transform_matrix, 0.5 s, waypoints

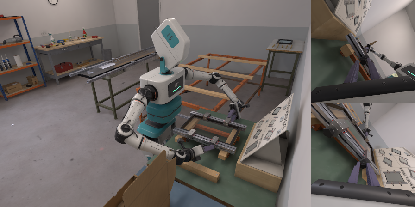R 479 -189 99, 30 91 -30, 70 1 72, 23. L 481 175 94, 1 -100 0, -38 0 93, 31. Base. Camera 772 -1075 880, -53 71 -47, 81 58 -5
right matrix: -0.654 0.696 0.298 0.479 0.419 0.006 0.908 -0.189 0.630 0.718 -0.295 0.099; gripper: 0.023
left matrix: 0.926 -0.377 0.013 0.481 0.013 -0.003 -1.000 0.175 0.377 0.926 0.002 0.094; gripper: 0.031
base: 0.000 0.000 0.000

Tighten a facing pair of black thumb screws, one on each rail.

right matrix: -0.591 0.761 0.269 0.480 0.420 0.006 0.908 -0.188 0.689 0.649 -0.323 0.098; gripper: 0.017
left matrix: 0.888 -0.460 0.011 0.482 0.010 -0.005 -1.000 0.174 0.460 0.888 0.001 0.095; gripper: 0.018
